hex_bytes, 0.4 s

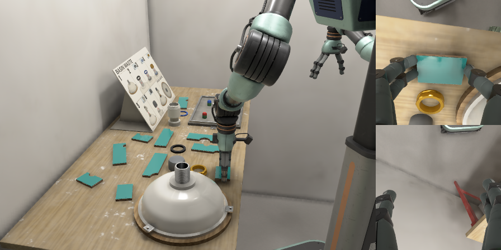R 606 440 1429, 0 100 0, -95 0 -32, 126, tips 0 -75 146, 12 74 147, -12 74 147. L 115 620 945, 0 100 1, -12 1 -99, 68, tips 0 47 145, 12 -39 146, -12 -39 146. Base. Camera 643, 0 43 90, 100 1 0

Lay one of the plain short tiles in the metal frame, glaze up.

8008067FF8008008000008008008008008008008008008007DC53354E7B680D82B930800800800800800800800800800800800800
